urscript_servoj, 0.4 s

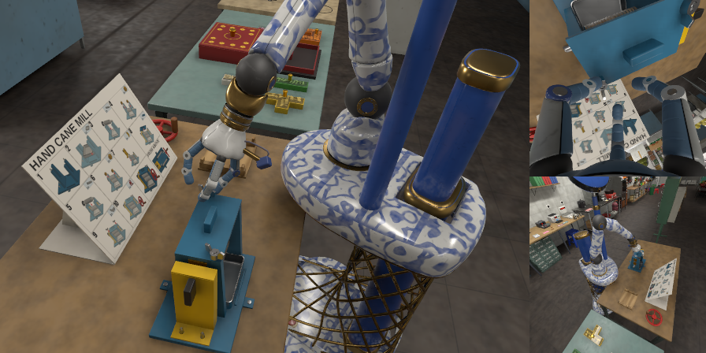R joints -23 12 52 126 -28 23 27, 208 424 242, 15 41 -90, 32 84 44, 49, tips 0 -34 147, 27 16 147, -28 16 146. Torso joints 574. Base. Camera -218 883 807, 40 -65 -65, -81 -58 8
servoj([-0.4074, 0.2013, 0.9066, 2.1982, -0.4825, 0.4024, 0.4707])
rq_move(167)
set_thumb([0.000, -0.034, 0.147])
set_index([0.027, 0.016, 0.147])
set_middle([-0.028, 0.016, 0.146])
set_torso([0.574])
set_base([0.000, 0.000, 0.0000])

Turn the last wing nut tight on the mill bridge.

servoj([-0.5055, 0.3065, 0.8311, 2.0794, -0.5809, 0.4547, 0.5344])
rq_move(166)
set_index([0.028, 0.016, 0.147])
set_middle([-0.027, 0.016, 0.146])
set_base([0.000, 0.000, 0.0003])
